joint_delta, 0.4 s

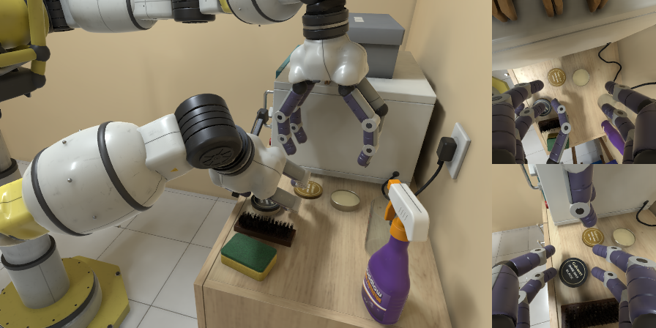R joints 60 1 -37 62 69 -81 43, 875 137 54, 5 70 -71, 100 -7 0, 83, tips 29 -54 234, 29 55 234, -29 55 234, -29 -55 234. L joints 94 9 -82 42 -102 94 24, 990 202 161, 15 8 -99, 98 -14 14, 139, tips 29 83 235, 29 -82 235, -29 -83 235, -29 82 235. Torso joints 543. Camera 1096 -485 501, -36 79 -51, 91 42 1

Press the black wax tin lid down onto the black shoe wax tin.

R537484455504433467607501t500500500i500500500m500500500r500500500 L500501497506496499505501i500500500m500500500r500500500
